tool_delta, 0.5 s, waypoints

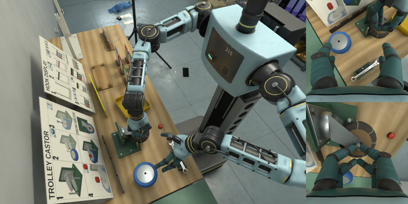R -55 768 385, 5 100 -6, 84 0 54, 8, tips 19 -11 131, 19 14 131, -19 7 128, -19 -6 128. L 47 708 272, -63 77 12, 20 0 98, 112, tips 19 66 132, 19 -66 131, -19 -66 131, -19 66 131. Base. Camera 1672, 0 81 59, 100 -1 0

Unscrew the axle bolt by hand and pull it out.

R499507501496499460492t500509497i500487495m500496498r500504498 L500500500500500500499t500500500m500500500r500500501 B500500500
